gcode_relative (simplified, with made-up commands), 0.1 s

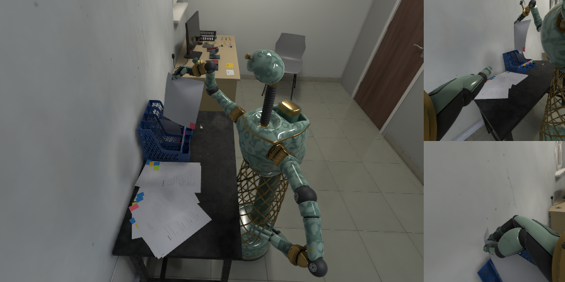R 337 -416 557, 90 -1 -43, -2 -100 -2, 0, tips 14 30 105, 18 39 104, 4 39 106. L 270 392 247, -28 -56 -78, -67 69 -26, 25, tips 46 -87 62, 22 -121 81, 3 -129 86. Camera 696 653 1102, -37 -66 -66, -88 47 2

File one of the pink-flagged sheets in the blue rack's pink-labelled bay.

T1 G91 G1 X-9.5 Y-20.6 Z1.0 A1.9 B0.8 C-2.8 S0.0
T2 G91 G1 X0.0 Y0.0 Z0.0 A0.0 B0.0 C0.0 S25.1
